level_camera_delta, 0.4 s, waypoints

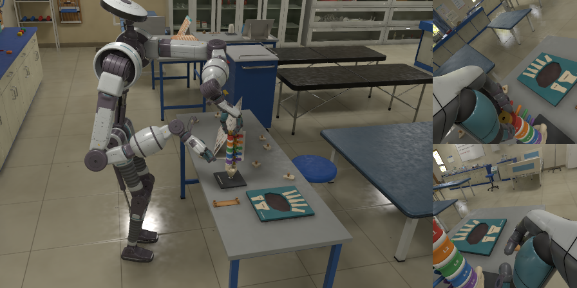R 19 1034 1817, 68 71 21, 29 1 -96, 7, tips 24 39 134, 27 78 136, 9 54 92. L 105 898 1871, -1 100 1, -100 -1 7, 19, tips 22 -37 153, 34 -76 155, 9 -77 155. Base. Camera 1210, 2 46 89, 100 -3 0

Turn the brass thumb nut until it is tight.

R500501500500500500501t500500500m500500500 L500499502498590501484t500487497i499505499m500505498 B500500500
